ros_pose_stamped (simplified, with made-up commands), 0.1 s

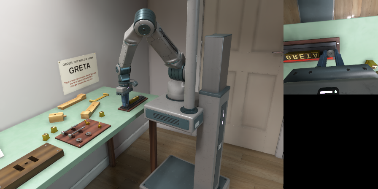R 335 187 37, 0 0 -100, -13 99 0, 23. Base. Camera -496 1050 545, 59 -73 -35, -79 -62 -4
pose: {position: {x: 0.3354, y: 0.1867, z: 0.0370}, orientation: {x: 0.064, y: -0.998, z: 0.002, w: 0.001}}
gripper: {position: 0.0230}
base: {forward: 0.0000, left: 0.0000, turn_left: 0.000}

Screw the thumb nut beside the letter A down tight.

pose: {position: {x: 0.3353, y: 0.1868, z: 0.0368}, orientation: {x: 0.016, y: -1.000, z: 0.002, w: 0.001}}
gripper: {position: 0.0000}
base: {forward: 0.0002, left: 0.0000, turn_left: 0.000}
